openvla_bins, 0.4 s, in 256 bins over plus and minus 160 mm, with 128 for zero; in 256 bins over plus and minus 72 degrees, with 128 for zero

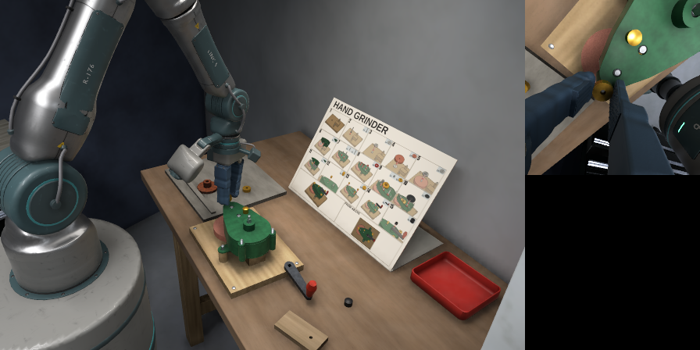R -95 59 1111, -6 90 43, -50 35 -80, 23. Base. Camera 759, 1 -84 -54

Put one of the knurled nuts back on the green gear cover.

125 125 133 128 203 177 30 128 128 128
